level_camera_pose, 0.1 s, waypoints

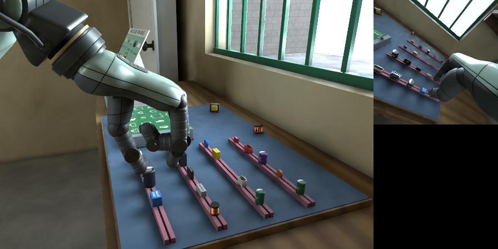R -48 186 357, 6 100 2, 97 -7 24, 14, tips 19 33 149, 20 80 150, 8 52 90, -14 48 80. Base. Camera 291, -1 35 94, 100 2 0
R488547339506600502597493524014t500500500i500500500m500500500r500500500 B500500500

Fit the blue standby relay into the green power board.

R488550339506600502597493524014i500500499m500500501 B501500500
